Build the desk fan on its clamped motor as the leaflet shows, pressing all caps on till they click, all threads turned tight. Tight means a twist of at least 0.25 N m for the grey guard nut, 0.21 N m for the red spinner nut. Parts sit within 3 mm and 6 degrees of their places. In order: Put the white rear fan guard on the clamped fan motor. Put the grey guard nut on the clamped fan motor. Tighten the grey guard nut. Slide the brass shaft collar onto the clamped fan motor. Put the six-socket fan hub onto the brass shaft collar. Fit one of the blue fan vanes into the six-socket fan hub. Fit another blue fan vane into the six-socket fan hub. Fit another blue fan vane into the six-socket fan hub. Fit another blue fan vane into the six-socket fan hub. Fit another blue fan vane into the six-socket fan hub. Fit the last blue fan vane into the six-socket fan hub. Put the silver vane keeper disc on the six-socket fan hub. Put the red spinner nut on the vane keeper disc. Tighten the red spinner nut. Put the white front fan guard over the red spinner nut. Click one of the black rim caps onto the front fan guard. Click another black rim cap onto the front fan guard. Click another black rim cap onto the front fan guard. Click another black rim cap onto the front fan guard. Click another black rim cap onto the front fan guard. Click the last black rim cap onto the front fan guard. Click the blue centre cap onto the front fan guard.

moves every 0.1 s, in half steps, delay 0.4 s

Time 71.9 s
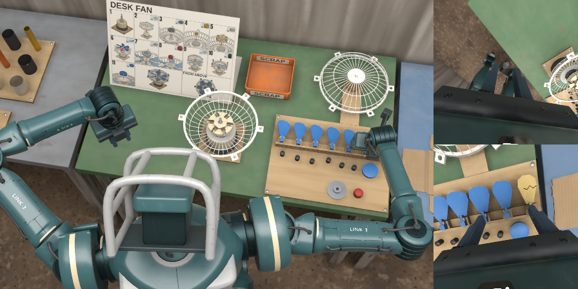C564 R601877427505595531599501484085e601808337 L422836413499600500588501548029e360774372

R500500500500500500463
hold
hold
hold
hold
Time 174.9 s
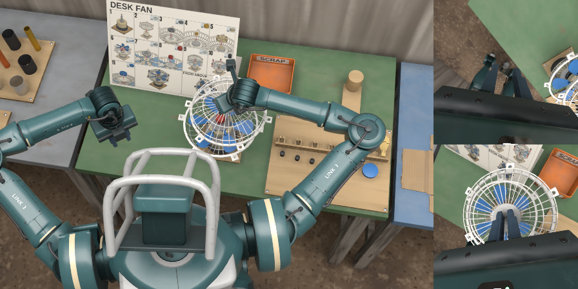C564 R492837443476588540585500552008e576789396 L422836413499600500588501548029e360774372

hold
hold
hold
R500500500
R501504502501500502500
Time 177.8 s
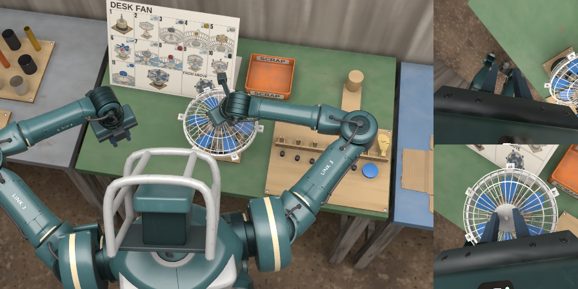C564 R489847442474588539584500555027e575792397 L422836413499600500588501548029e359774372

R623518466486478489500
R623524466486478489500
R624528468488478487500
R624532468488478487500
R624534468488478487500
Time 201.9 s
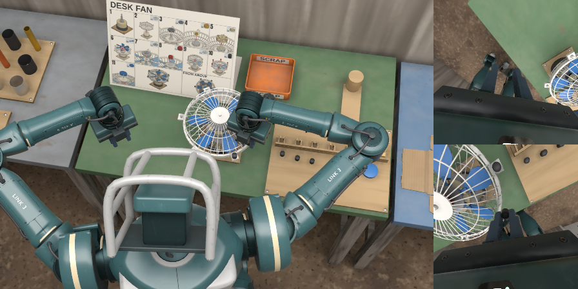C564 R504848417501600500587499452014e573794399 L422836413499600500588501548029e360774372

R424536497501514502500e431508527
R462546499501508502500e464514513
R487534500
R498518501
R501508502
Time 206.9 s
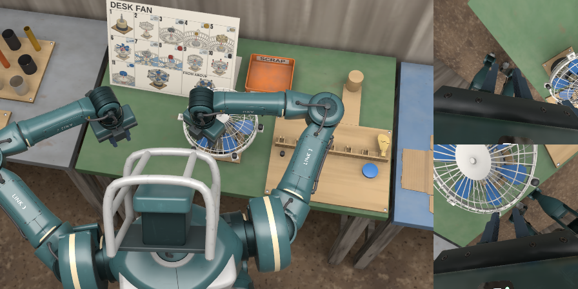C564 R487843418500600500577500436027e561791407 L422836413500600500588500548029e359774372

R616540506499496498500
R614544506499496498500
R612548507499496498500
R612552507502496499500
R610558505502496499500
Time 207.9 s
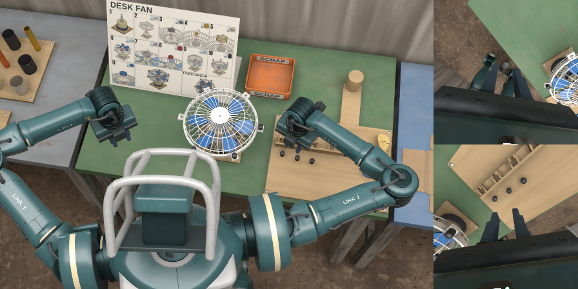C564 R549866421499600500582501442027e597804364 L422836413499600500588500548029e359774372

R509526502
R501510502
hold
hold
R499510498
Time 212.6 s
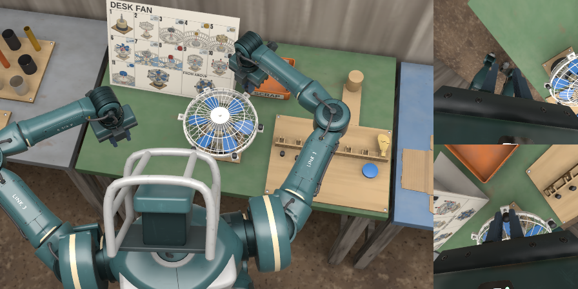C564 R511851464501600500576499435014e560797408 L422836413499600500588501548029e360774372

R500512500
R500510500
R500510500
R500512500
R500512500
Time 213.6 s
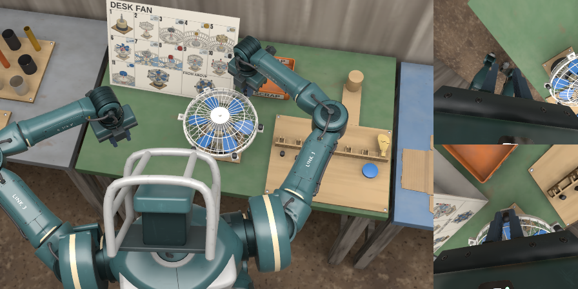C564 R510857464501600499576499435014e559799409 L422836413499600500588501548029e360774372

R500518500498498501500
R500522500
R500526500
R501500502500500500500
R500496500
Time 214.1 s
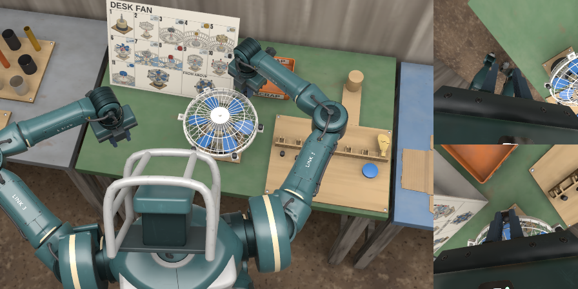C564 R510858464500600499576500435014e559800409 L422836413499600500588500548029e360774372

hold
hold
hold
hold
R500492500
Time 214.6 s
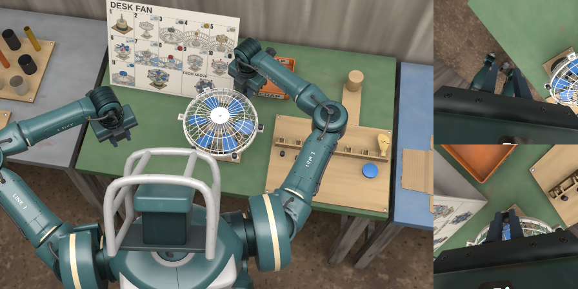C564 R510859464500600499576500435014e559800409 L422836413499600500588501548029e360774372

R500488500
hold
hold
R499498498
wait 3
R500500500
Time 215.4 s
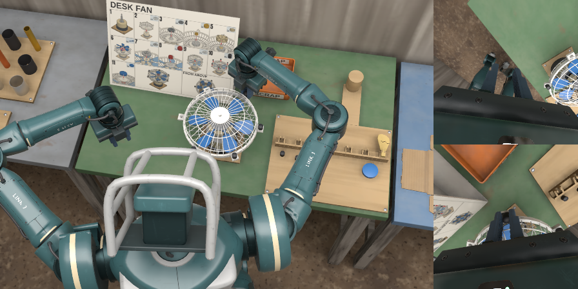C564 R510859464500600499576499435014e560800409 L422836414499600500588501548029e360774372

hold
hold
hold
R500500500500500500513
hold
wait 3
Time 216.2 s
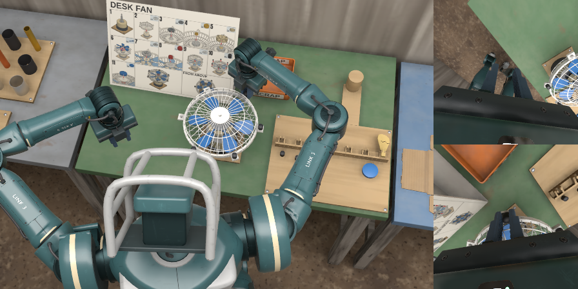C564 R510859464500600499576500435016e559800409 L422836413499600500588501548029e360774372

R499482498
R500452500
R519444480500494500500
R549464448500484500500
R576492426500474500500
R585514415500468500500
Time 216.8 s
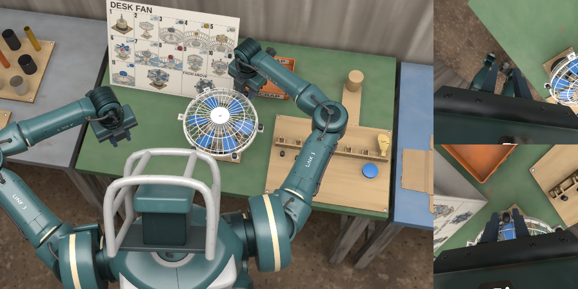C564 R510856464500600499576500436027e560798409 L422836413499600500588501548029e360774372

R585532413498464501500
R582546411498462501500
R582556416498462501500
R578566419500464500500
R567576430499466498500
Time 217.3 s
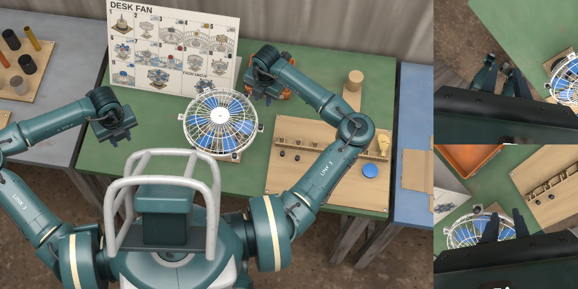C564 R526852448500600500588500452027e581799392 L422836413500600500588501548029e360774372

R551584446499468498500
R532576466500476500500
R516560483498486501500
R505536494
hold
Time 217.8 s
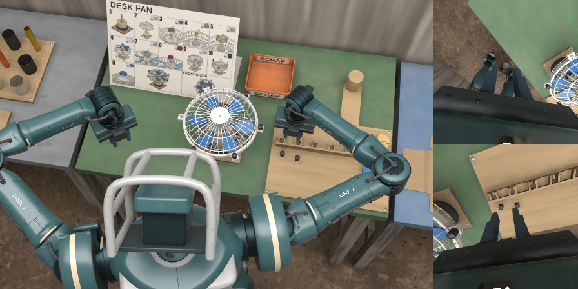C564 R546869428500600500599500484027e595805370 L422836413500600500588500548029e360774372

hold
R501500502
R501510502
R501522502502500499500
R500526500
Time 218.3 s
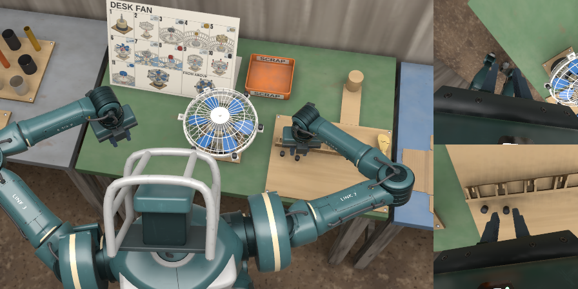C564 R549880424500600499600500493027e596806369 L422836413499600500588501548029e360774372

R500524500
R500522500
R500520500
R500512500
hold
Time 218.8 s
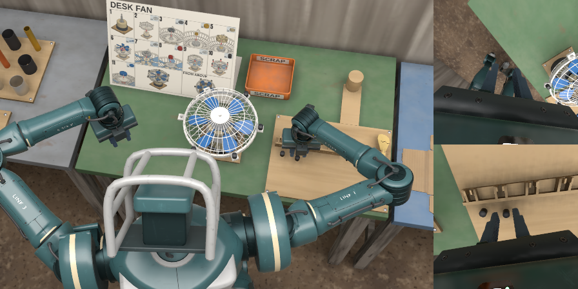C564 R549884424500600500600500493027e595807370 L422836413499600500588501548029e360774372

hold
R500500500500500500473
hold
hold
hold
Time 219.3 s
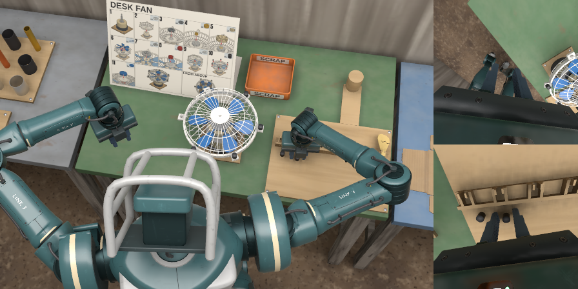C564 R549888425500600500600500493027e595808371 L422836413499600500588501548029e360774372

R500496500
R500474500
R497446503500498500500
R486416510500494500500e502480499
R472394519500490500500e496476516
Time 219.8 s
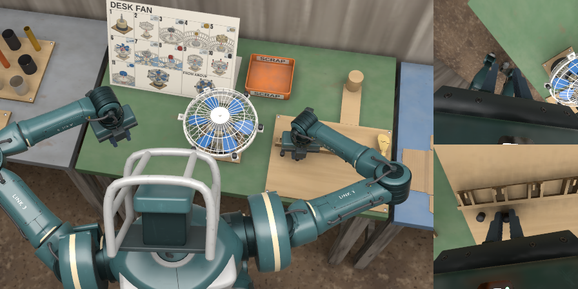C564 R549887425500600500600500493014e595808371 L422836413499600500588501548029e360774372

R451392533498486501500e483478541
R434404544498484501500e465480566
R418420555498484501500e451476583
R407432561500486500500
R402444564500486500500
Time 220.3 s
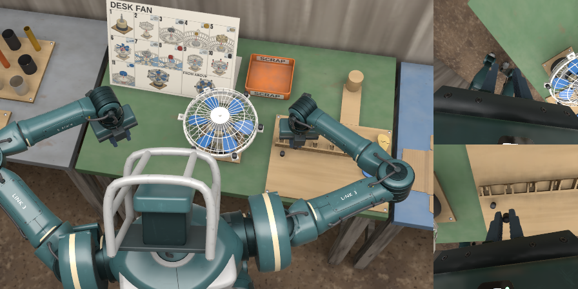C564 R543865428500600501600500500014e594803373 L422836413499600500588501548029e360774372

R399456567500484500500
R395466568502484499500
R393472569502484499500
R394482571502484501500
R394492571501484502500
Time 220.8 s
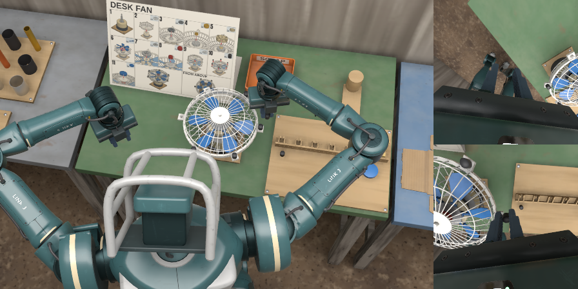C564 R519847445500600499599500514014e576797397 L422836413499600500588501548029e360774372

R396504570502486499500
R403516566502486499500
R429532548502490501500
R460540528502494501500
R486532515
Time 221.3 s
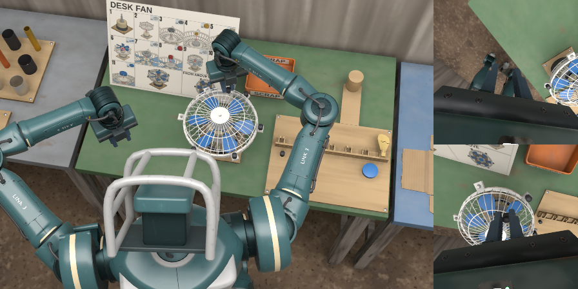C564 R490843463500600499596501529014e545794414 L422836413499600500588501548029e360774372

R497518505
hold
hold
R501502502
hold
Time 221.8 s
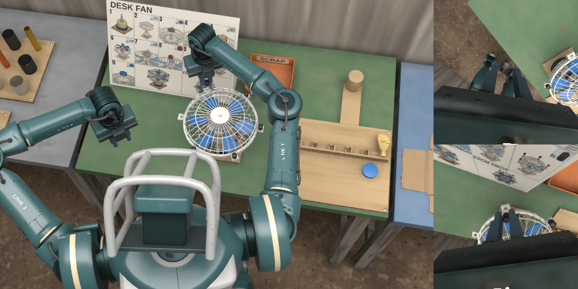C564 R479850470499600499594501534014e532798417 L422836413499600500588501548029e360774372

hold
hold
R499504498
R499508496499500498500
R499510498
R498510501
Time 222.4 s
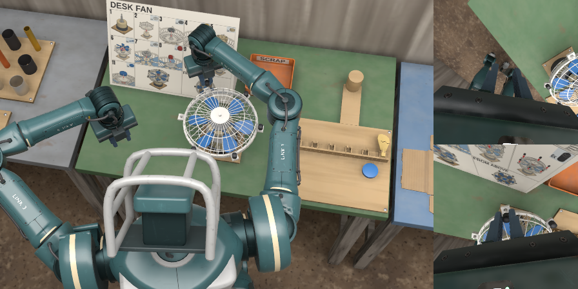C564 R479851470499600500594501534014e532798417 L422836413499600500588501548029e360774372

R500512500
R500512500
R500510500
R500510500
R500512500
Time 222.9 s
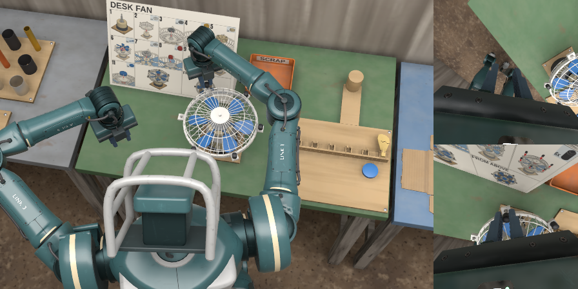C564 R479853470500600499594500534014e531799417 L422836413499600500588501548029e360774372

R500512500
R500510500
R500510500
R500512500
R500512500
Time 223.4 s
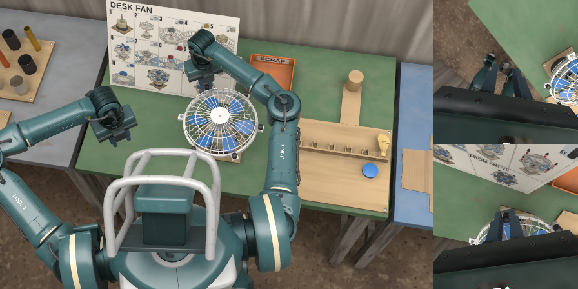C564 R479856470500600499594500534014e531801417 L422836413499600500588501548029e360774372

R500514500
R500518500
R500522500
R500526500
R501502502
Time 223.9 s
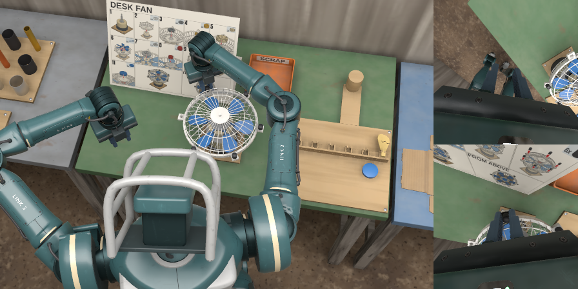C564 R479858470500600500594500534014e531802417 L422836413499600500588500548029e360774372

R500498500
hold
hold
hold
hold
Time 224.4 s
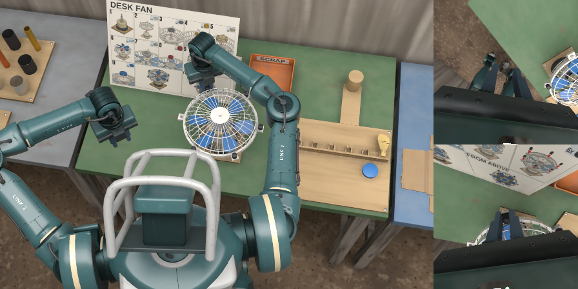C564 R479859470500600499594500534014e531802417 L422837413499600500588501548029e360774372

R500494500
R500490500
hold
hold
R499498498
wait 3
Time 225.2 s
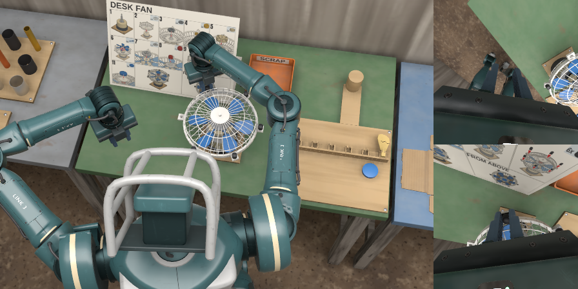C564 R479859470500600499594500534014e531802417 L422836413499600500588501548029e360774372

R500500500500500500500
hold
hold
hold
R500500500500500500513
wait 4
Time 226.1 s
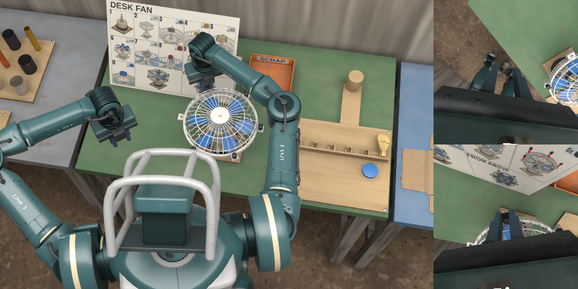C564 R479859470500600500594500534014e532802417 L422836413499600500588501548029e360774372

R500480500
R500452500
R520436484500504500500
R555440459500508500500
R585456442500514500500
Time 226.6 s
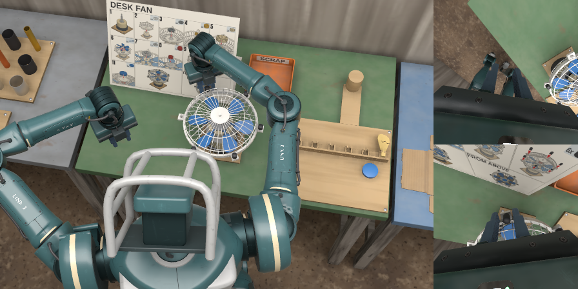C564 R479857470500600499594500534027e532801417 L422836413499600500588501548029e360774372

R600476429498518501500
R605492423498520501500
R607500423498522501500
R607508423498522501500
R607514423498520501500
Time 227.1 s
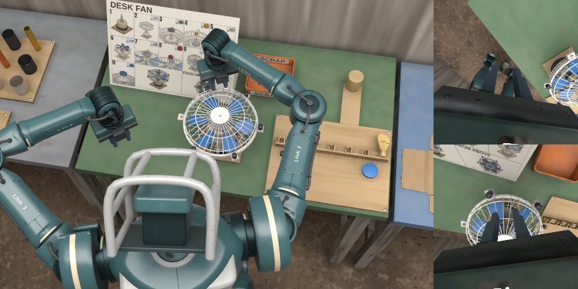C564 R495844459500600500597500525027e552795412 L422836413500600500588501548029e360774372

R605526425498520501500
R601540427499520498500
R586564437499520498500
R563588452498516501500
R540606472498510501500
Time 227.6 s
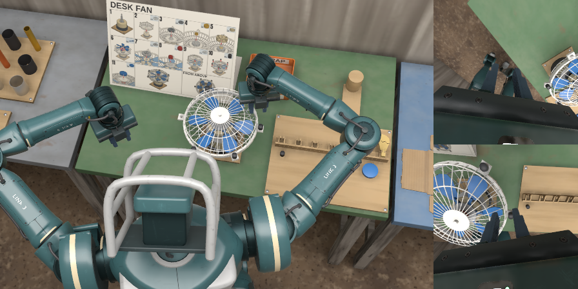C564 R523847439499600501600501506027e581798392 L422836413500600500588500548029e360774372

R517612487e507516490
R503594495e494514508
R498564501
R500538500
hold
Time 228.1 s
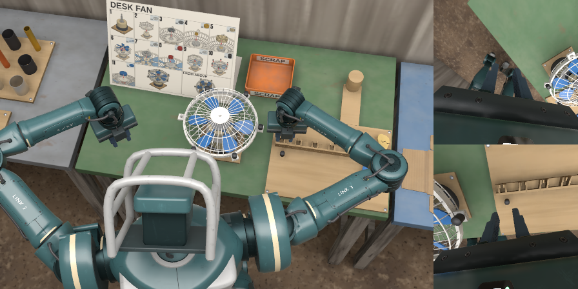C564 R538871428500600500600500493027e592805377 L422836413499600500588501548029e360774372

R500502500
hold
hold
R500506500
R501518502
